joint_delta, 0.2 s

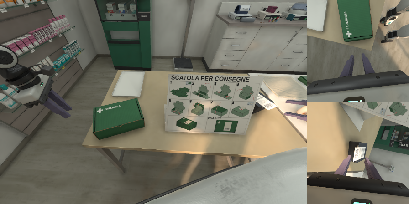R joints 145 126 -113 55 104 -75 -166, 283 -767 928, 82 6 -57, 57 4 82, 55. L joints 85 45 -81 80 92 -89 -53, 543 255 962, 1 -14 -99, -100 -3 0, 31. Torso joints 391. Base. Head -17 48. Camera 145 -23 1358, 64 -19 -74, -29 -96 0

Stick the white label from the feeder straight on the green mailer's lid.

R501499500497500499498500 B500500500 E501499
